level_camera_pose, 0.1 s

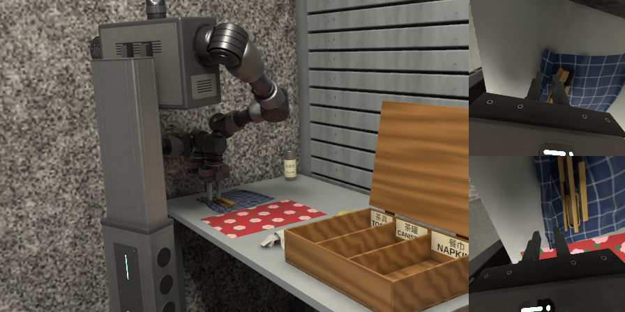R -110 579 2018, -7 99 12, 87 0 49, 26. L -159 582 2149, 0 100 0, 87 0 49, 20. Base. Camera 639, -1 21 98, 100 6 0
R473645755493599512587500549026 L460646787500600500587500549020 B500500500

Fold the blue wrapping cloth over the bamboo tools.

R472649754 L461649787500600500587500549020
